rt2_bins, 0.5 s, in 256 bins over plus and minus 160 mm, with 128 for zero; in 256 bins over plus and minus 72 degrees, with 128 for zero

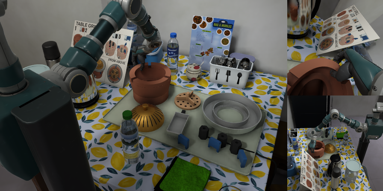R 230 -698 140, 0 -1 -100, 98 -20 0, 22, tips 15 30 124, 23 68 125, 6 67 125, -10 40 62, -21 39 56. Base. Camera -560 182 845, 53 -60 -60, -77 -63 -4

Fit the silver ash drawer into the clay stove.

0 130 148 128 128 128 141 236 128 128 128 128 128 128 128 128 128 128 128 125 127 128 126 128 128 128
